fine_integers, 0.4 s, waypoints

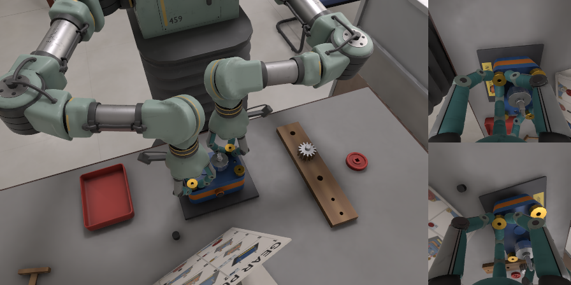R 483 -125 92, 0 0 -100, -68 73 0, 21, tips 0 -19 145, 15 10 145, -16 9 145. L 416 -7 93, 0 0 -100, 91 42 0, 20, tips 0 18 145, 16 -10 145, -15 -9 145. Base. Camera 864 -162 763, -57 15 -80, 31 95 -5
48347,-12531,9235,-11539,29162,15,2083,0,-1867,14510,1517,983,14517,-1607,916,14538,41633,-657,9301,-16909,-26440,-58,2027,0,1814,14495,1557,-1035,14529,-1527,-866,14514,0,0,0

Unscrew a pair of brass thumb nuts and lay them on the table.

48395,-12550,9240,-8202,30294,73,2396,0,-1967,14510,1659,1101,14531,-1722,1044,14549,41600,-611,9302,-19754,-24397,-55,2248,0,2042,14515,1658,-1035,14529,-1627,-866,14514,-5,3,1
